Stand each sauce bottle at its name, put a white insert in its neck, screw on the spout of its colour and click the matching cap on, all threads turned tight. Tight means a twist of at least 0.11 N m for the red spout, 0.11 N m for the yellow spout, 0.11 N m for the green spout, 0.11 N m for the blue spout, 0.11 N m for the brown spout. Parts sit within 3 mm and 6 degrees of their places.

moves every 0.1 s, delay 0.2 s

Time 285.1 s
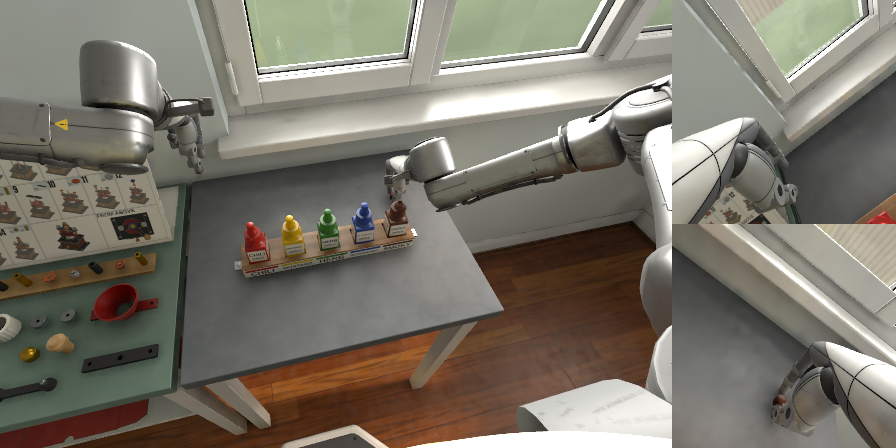C551 R538658404500600500478500597006t516534634i517566635m507547580r489543572e603557335 L435600371501600500518500402013t515470634i516429635m507453580r489457571e372523291 E487551

Rt500501500i500497500
Rt500506498i501494498m500500499r500500499
Rt501511497i502489496m500500496r500500497
Rt501515495i502486494
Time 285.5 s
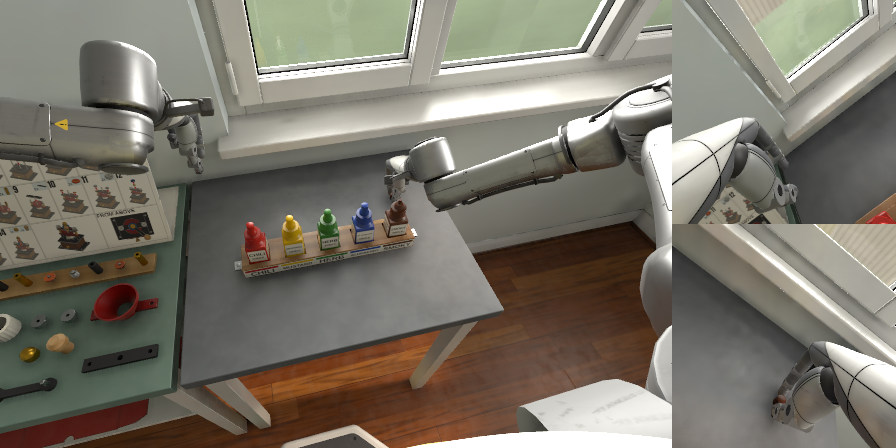C551 R538658404500600500478500597004t516536635i517564636m507547581r489543572e603557335 L435600371501600500518500402013t515470634i516429635m507453580r489457571e372523291 E487551

Rt501514495i502487495m500500496r500500497
Rt501515495m500500497r500500497
Rt501514496m500500497r500500497
Rt501514496i502487496m500500497r500500497
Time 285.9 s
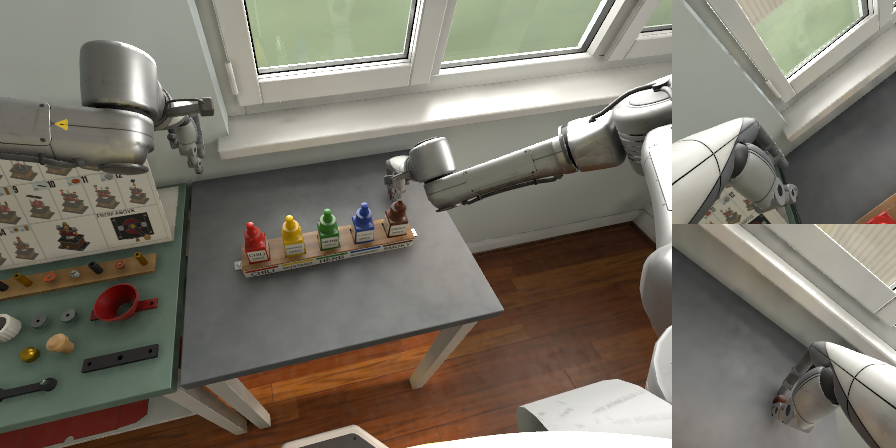C551 R538658404500600500478500597002t516537634i517562635m507547576r489543568e603557335 L435600371501600500518500402013t515470634i516429635m507453580r489457571e372523291 E487551

Rt501514496m500500497r500501497
R500492498t501514495m500500497r500501497
R500480498t501514496i502486495m500500497r500501497
R499466494t501514496m500500497r500501497e504475500
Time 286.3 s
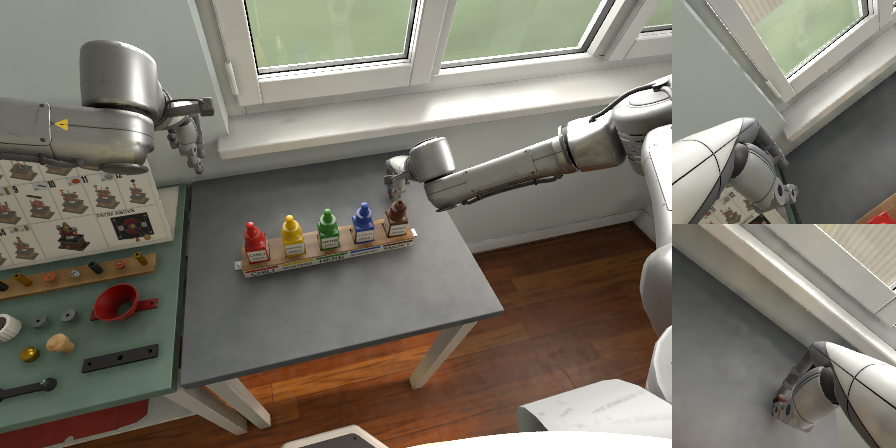C551 R538658404500600500478500597002t516538634i517563636m507548573r489544564e603557335 L435600371501600500518500402013t515470634i516429635m507453580r489457571e372523291 E487551

R498457486t501513496m500500497e508466497
R497455477t501514496m500501497r500501499
R496459468t501514496r500502499
R495463462t501514496
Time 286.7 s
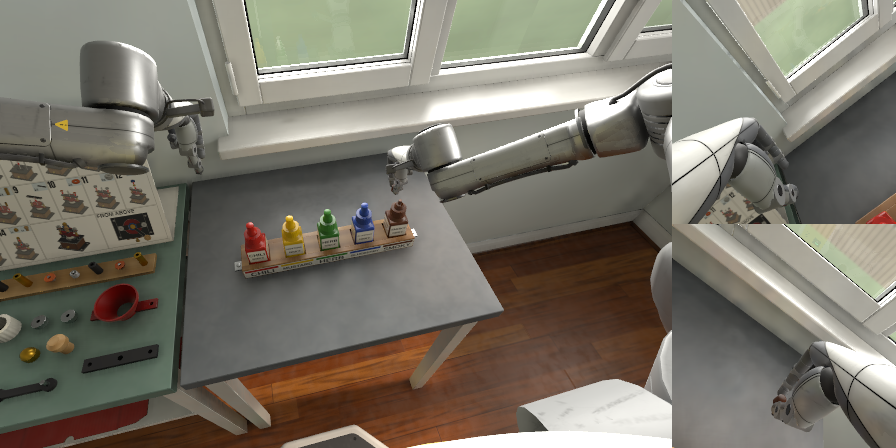C551 R537645401500600501478499597002t516537634i517563636m507548569r489545561e607545333 L435600371501600500518499402013t515470634i516429635m507453580r489457571e372523291 E487551

R495467458t501514495
R495468457t501514495e511478489
R494470457t501514495
R494477463t501513496
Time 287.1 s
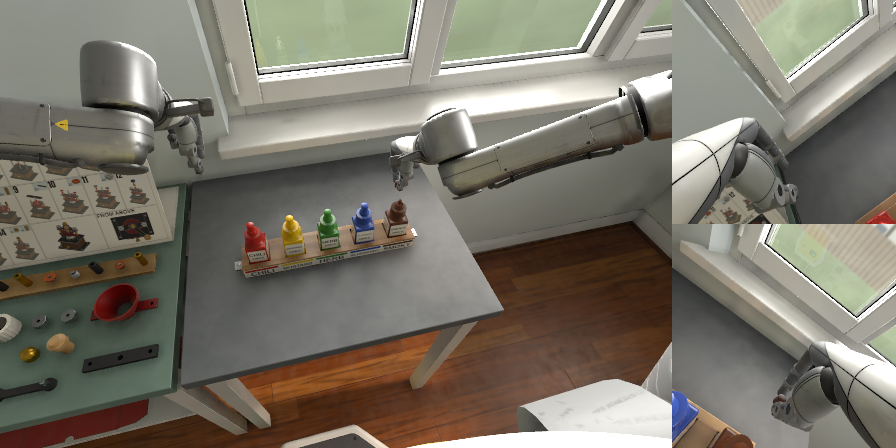C551 R536630386500600501478499597002t516538634i517563636m507549567r489547560e614536327 L435600371501600500518499402013t515470634i516429635m507453580r489457571e372523291 E487551

R496489472t501513496
R498498482t501513496
Rt501514496
Rt501514496
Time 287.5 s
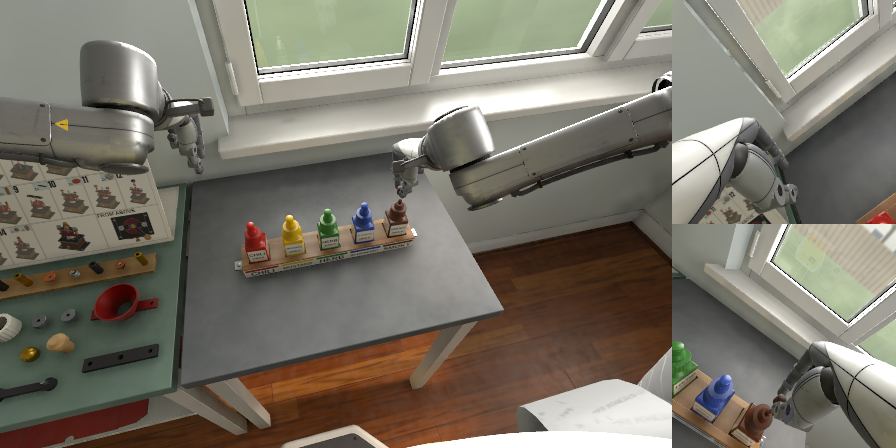C551 R534623373500600501478499597002t516538634i517563636m507549567r489547560e617533325 L435600371501600500518500402013t515470634i516429635m507453580r489457571e372523291 E487551

Rt501514496
Rt501514495
R500501498t501514495
R500504498t501514495
